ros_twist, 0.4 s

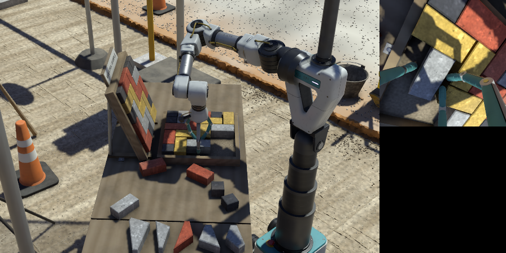R 264 -376 906, -16 -16 -97, -65 -72 22, 52, tips 0 -65 199, 14 8 199, -14 7 199. Base. Camera 1497 1019 2288, -53 -62 -58, -76 65 0

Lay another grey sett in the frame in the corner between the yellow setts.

twist: {linear: {x: -0.004, y: -0.005, z: 0.022}, angular: {x: 0.00, y: 0.00, z: 0.00}}
gripper: {position: 0.051}
thumb: {thumb_x: 0.000, thumb_y: 0.000, thumb_z: 0.000}
index: {index_x: 0.000, index_y: 0.000, index_z: 0.000}
middle: {middle_x: 0.002, middle_y: 0.002, middle_z: 0.001}
cmd_vel: {linear: {x: 0.000, y: 0.000}, angular: {z: 0.000}}
